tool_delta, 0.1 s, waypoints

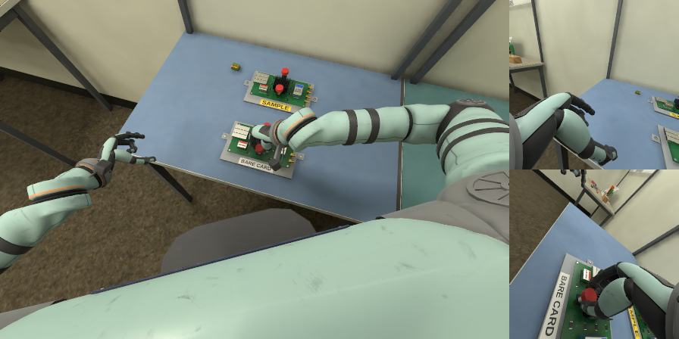R 25 545 297, 0 100 -2, -72 1 70, 17, tips 12 26 104, 21 55 106, 5 56 105. L -267 478 259, 65 65 40, 53 0 -85, 42, tips 13 -2 104, 13 -77 105, 5 -36 62. Base. Head -14 63. Camera 608, 1 92 39, 100 -2 0

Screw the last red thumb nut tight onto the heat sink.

R501501500499499575485t503518493i498489496m500491496 L500499500500500500499t500501500i500500500m500500500 B500500500 E501498
